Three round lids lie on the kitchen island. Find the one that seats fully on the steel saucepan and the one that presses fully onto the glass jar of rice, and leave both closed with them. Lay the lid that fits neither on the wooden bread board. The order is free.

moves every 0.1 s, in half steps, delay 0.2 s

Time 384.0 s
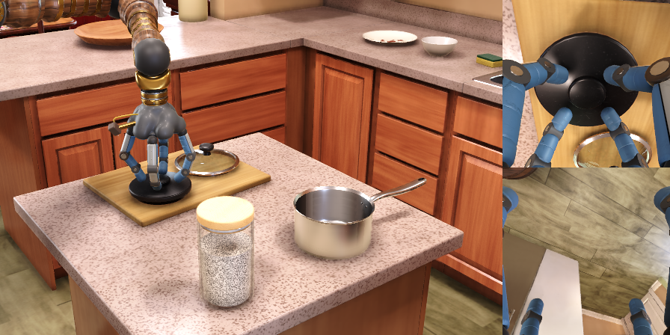C524 R376584411510599499531496405195t500390679i609500679m500609679r391500679e397531510 L448660601500600500400500505065t500542679i543500679m499458679r457500679e414574699

L498462500t500496499i495500499m500505499r506500499
L498444502500502498500t500499500i499500500m500501500r501500500
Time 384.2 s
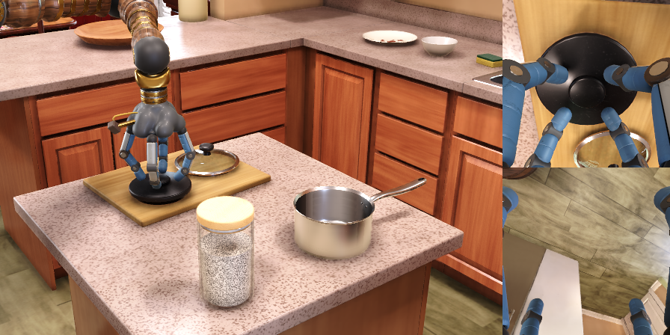C524 R376584411510599499531496405195t500390679i609500679m500609679r391500679e397531510 L447659601500600500400500505065t500543679i543500679m500458679r457500679e414574699

L505432520504506492500
L512430537505512486500
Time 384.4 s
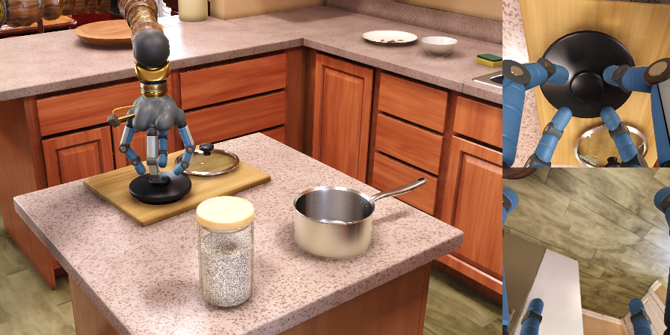C524 R376584411510600499531496405195t500390679i609500679m500609679r391500679e397531510 L448654601500600500400500505061t500541679i541500678m500460678r460500679e414571699

L519448553505516480500e448454527
L524472565507520478500e434464534
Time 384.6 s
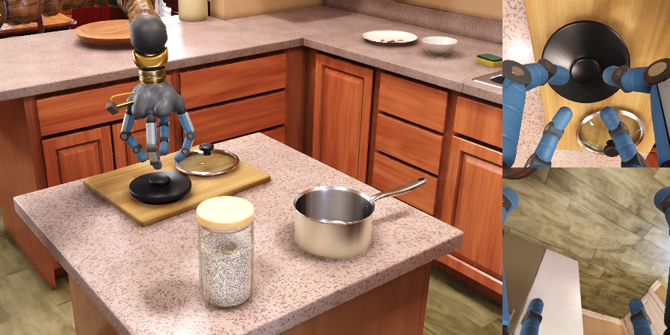C524 R376585411510600499531496405195t500390679i609500679m500609679r391500679e397531510 L449646604505600501400504508062t500541679i541500679m500459678r459500679e412567700

L529484574511522475500
L531490576511522477500e429474526
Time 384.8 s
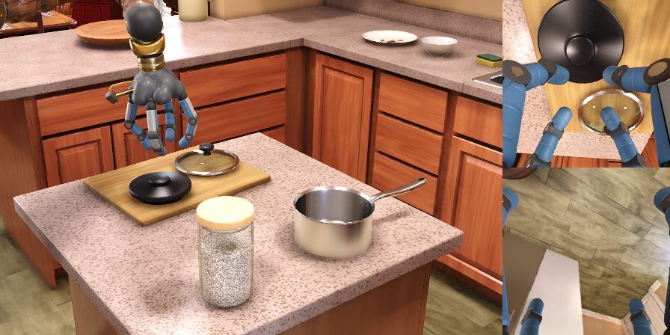C524 R376585411510599499531496405195t500390679i609500679m500609679r391500679e397531510 L452642611513599503402512515062t500541679i541500679m500459679r459500679e406561704

L523496557509516485500e455432513
L514498537508510492500e485392491
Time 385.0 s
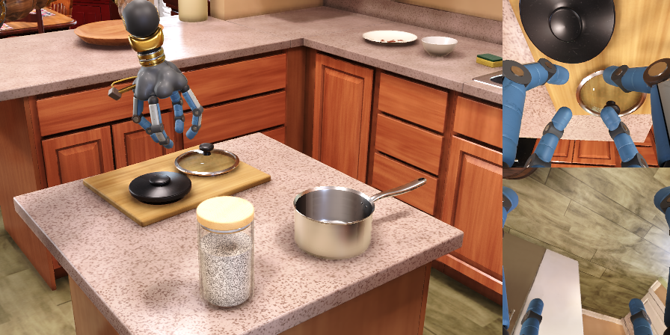C524 R376584412510599499531496405195t500390679i609500679m500609679r391500679e397531510 L456640619522597505405520525063t500541679i541500679m500459679r459500679e398558708

L512500527506508494500e497388480
L512500525504508496500e495406480
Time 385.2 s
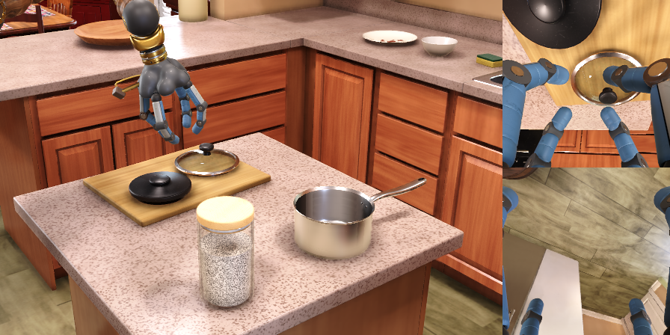C524 R376584412510599499531496405195t500390679i609500679m500609679r391500679e397531510 L459640625526596506408523530063t500541679i541500679m500459679r459500679e392552710

L510498527504508496500e495428480
L508498530506510496500e495440482
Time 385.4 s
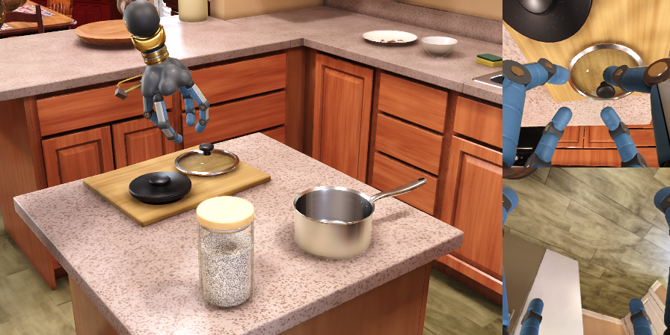C524 R376585411510600499531496405195t500390679i609500679m500609679r391500679e397531510 L461640628529596508409524534063t500541679i541500679m500459679r459500679e391539707

L512500539508512496500e497438478
L517502547508512496500e497442476
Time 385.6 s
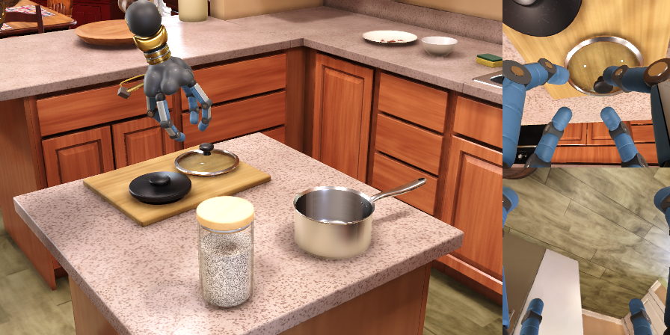C524 R376585411510600499531496405195t500390679i609500679m500609679r391500679e397531510 L462641631530595508411525537063t500541679i541500679m500459679r459500679e390530705

L514502539508510496500e497460484
L508500526506508498500e499480490
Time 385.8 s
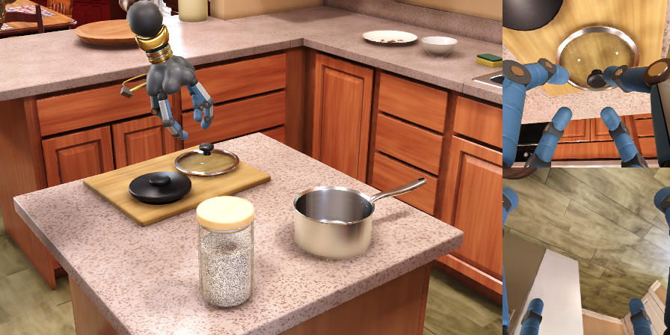C524 R376584412510599499531496405195t500390679i609500679m500609679r391500679e397531510 L464641636532594510413525542063t500541679i541500679m500459679r459500679e389523703

L503500512e504492496
hold
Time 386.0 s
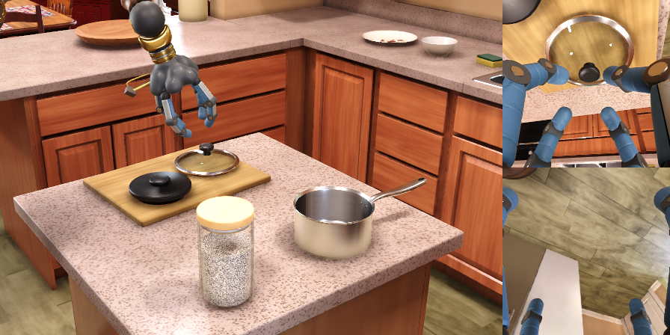C524 R376584411510599499531496405195t500390679i609500679m500609679r391500679e397531510 L466641640534594511415525546063t500541679i541500679m500459679r459500679e388518701

hold
hold
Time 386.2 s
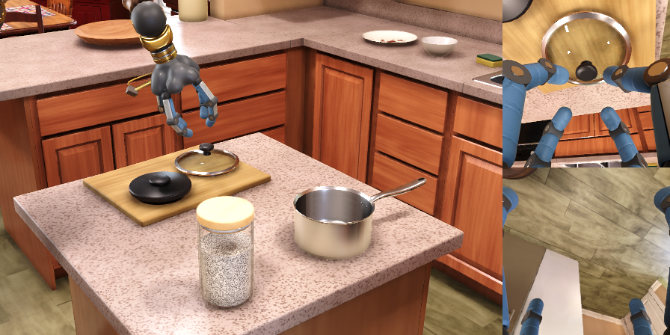C524 R376584411510599499531496405195t500390679i609500679m500609679r391500679e397531510 L466642641534593511415525547063t500541679i541500679m500459679r459500679e388517701

L500506498500500498500t500495500i496500500m500504500r505500500
L504516500
L510532503t500495500i495500500m500504500r505500500
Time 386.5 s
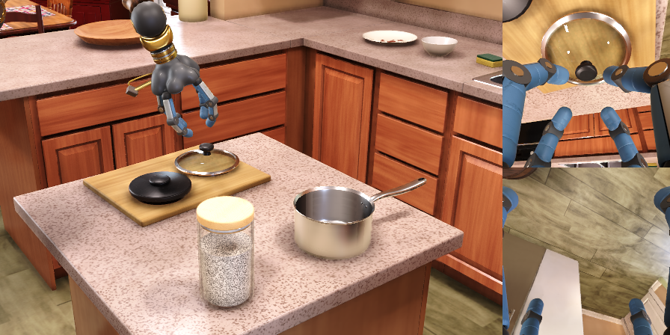C524 R376584411510599499531496405195t500390679i609500679m500609679r391500679e397531510 L466642641534593511415525547063t500541679i541500679m500459679r459500679e388517701

L514548505t500499500i499500500m500501500r501500500
L514554505t500495498i493500498m500507498r508500497e533554508
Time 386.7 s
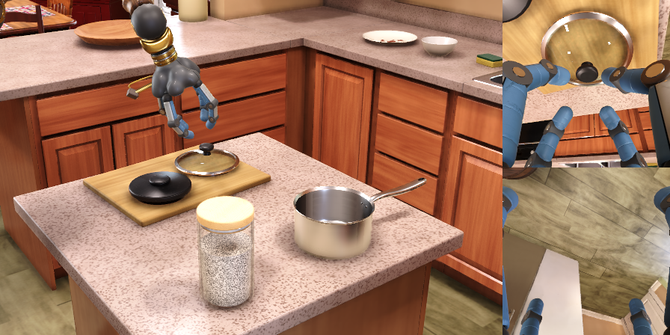C524 R376584411510599499531496405195t500390679i609500679m500609679r391500679e397531510 L467643641534593511416526547056t500538679i539500679m500461679r462500679e389519701

L514550505t500499500i498500500m500502500r502500500e528548506
L510534501t500497499i496500499m500504499r504500499e522538503
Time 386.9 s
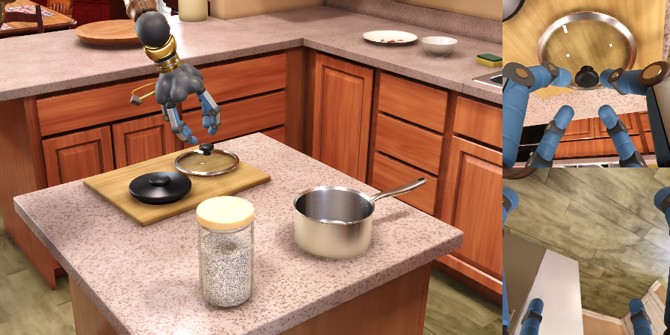C524 R376584411510599499531496405195t500390679i609500679m500609679r391500679e397531510 L469649642534593511416526547053t500536679i537500679m500463679r463500679e392525703

L504520502t500493497i491500496m500509496r509500496e514524501
L498508500t500501501i501500501m500499501r499500501
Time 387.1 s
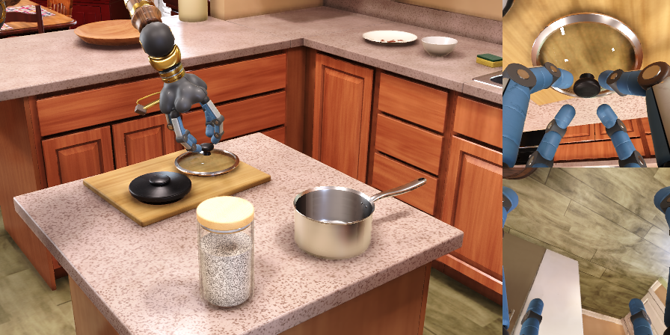C524 R376584412510600499531496405195t500390679i609500679m500609679r391500679e397531510 L471655642534593511416525547048t500534678i534500678m500466678r467500678e395530703

L498500500m500497502
hold
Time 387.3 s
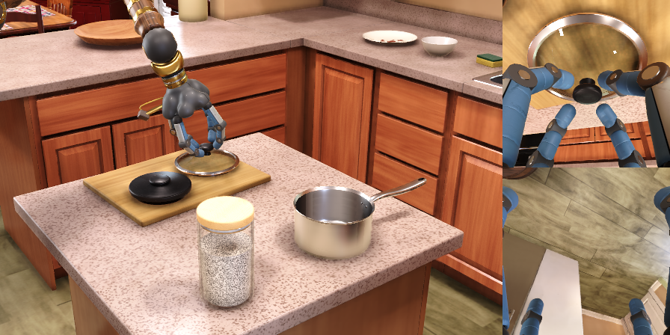C524 R376584412510600499531496405195t500390679i609500679m500609679r391500679e397531510 L472658643534593511416526547043t500531677i531500677m500468677r469500677e396533704

hold
Lt500497500i498500500m500502500r503500500
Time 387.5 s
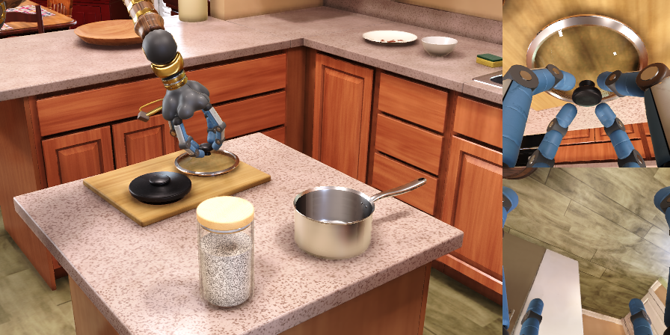C524 R376584411510599499531496405195t500390679i609500679m500609679r391500679e397531510 L472658643534593511416526547046t500533678i533500678m500467678r468500678e396533704

Lt500494500i495500500m500505500r505500500
Lr505500500
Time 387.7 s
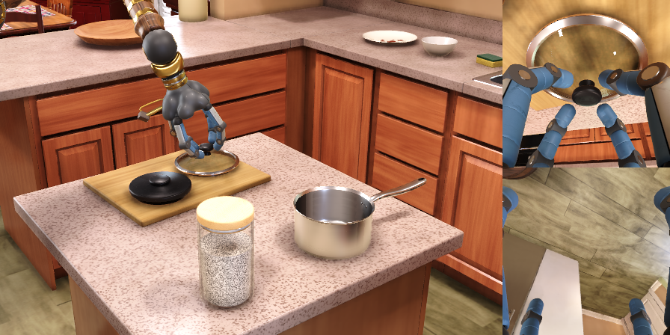C524 R376584411510599499531496405195t500390679i609500679m500609679r391500679e397531510 L472658643534593511416526547049t500535679i534500679m500466679r466500679e396533704

Lt500494500i495500500m500505500r505500500
Lt500494500i495500500m500505500r505500500
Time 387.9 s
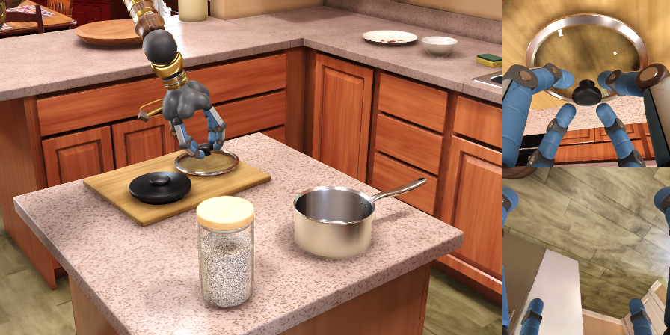C524 R376584411510599499531496405195t500390679i609500679m500609679r391500679e397531510 L472658643534593511416526547044t500532679i533500679m500468679r469500679e396533704

Lt500494500i495500500m500505500r505500500
Lt500499500i495500500m500505500r506500500
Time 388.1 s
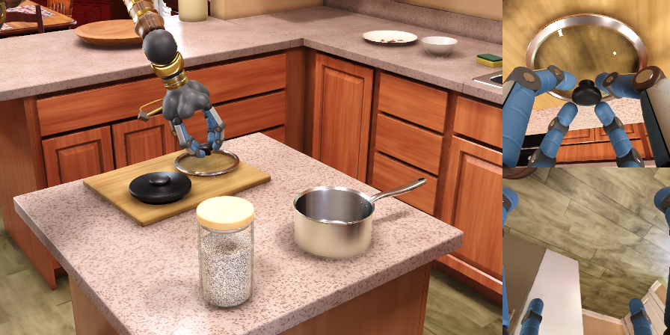C524 R376584411510599499531496405195t500390679i609500679m500609679r391500679e397531510 L472658643534593511416526547038t500528679i530500679m500471679r471500679e396533704

Lt500498499i498500499m500502499r502500499
Lt500488494i485501492m500515492r515500492
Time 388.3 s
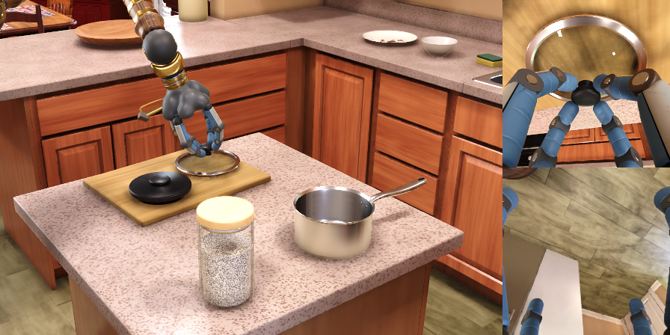C524 R376584411510599499531496405195t500390679i609500679m500609679r391500679e397531510 L472658643534593511416526547033t500525680i527500679m500472679r473500680e396533704

Lt500478488i473500483m500528483r528500482
Lt500473483i464500476m500536476r537500475
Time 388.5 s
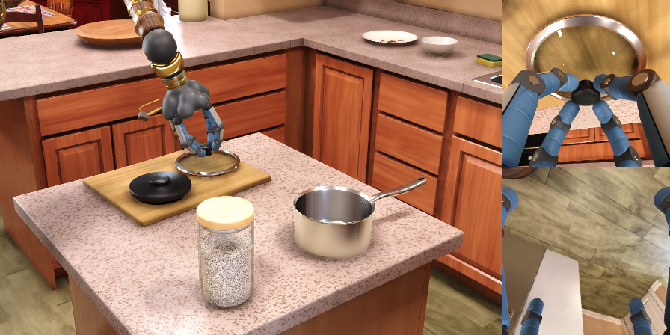C524 R376584411510599499531496405195t500390679i609500679m500609679r391500679e397531510 L472658643534593511416526547033t500525680i526500679m500473680r474500680e396533704

Lt500474484i465500477r536501476
Lt500480488i472500483m500529483r528501483
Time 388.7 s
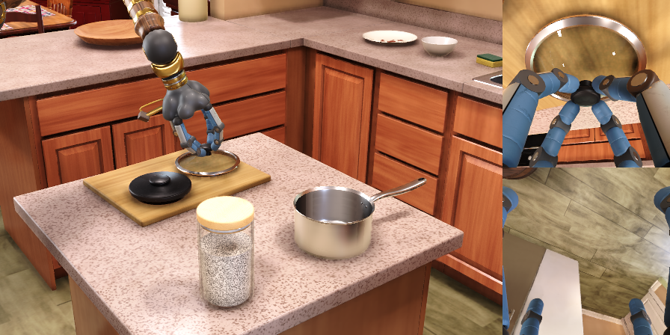C524 R376584411510600499531496405195t500390679i609500679m500609679r391500679e397531510 L472658643534593511416526547029t500524679i525500678m500474678r476499678e396533704

Lt500482490i475500486m500525486r525501486
hold
L498496498
L498488498
L498476498
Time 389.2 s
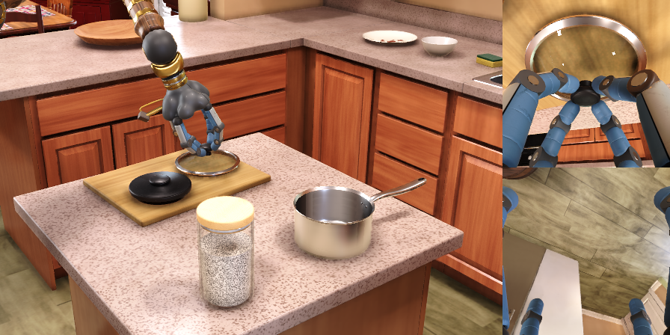C524 R376584411510599499531496405195t500390679i609500679m500609679r391500679e397531510 L472658643535593511416526547029t500523679i525500678m500474678r476499678e396533704

L502456492
L509442481500502500500
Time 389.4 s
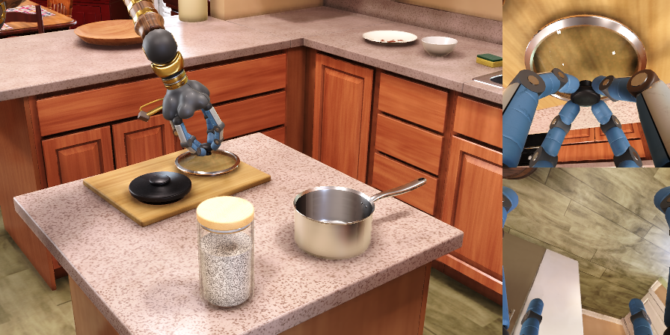C524 R376584412510599499531496405195t500390679i609500679m500609679r391500679e397531510 L472657642535593511416526547029t500523679i525500678m500474678r476499678e396532704

L530444458500506500500t500479488i472500483m500529482r529502482e534460470
L548452433500510498500t500477487i468500481m500532480r532502480e562472458
